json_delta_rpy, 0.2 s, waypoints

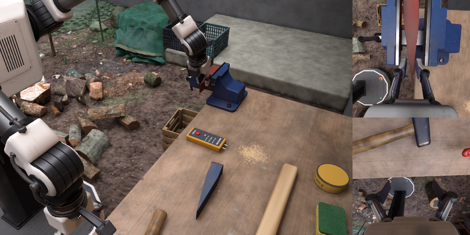R 681 -246 998, 0 0 -100, 0 -100 0, 96. L 604 495 982, 0 44 -90, 100 0 0, 22. Camera 1018 -437 1583, -39 69 -61, 86 50 1

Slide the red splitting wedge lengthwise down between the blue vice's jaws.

{"right": {"position": {"x": -1.4, "y": -0.4, "z": 1.1}, "rotation": {"roll": 0.1, "pitch": 0.0, "yaw": 0.0}}, "left": {"position": {"x": -5.1, "y": -27.3, "z": 30.7}, "rotation": {"roll": -6.1, "pitch": -0.5, "yaw": 0.1}, "grip": 0.24}}
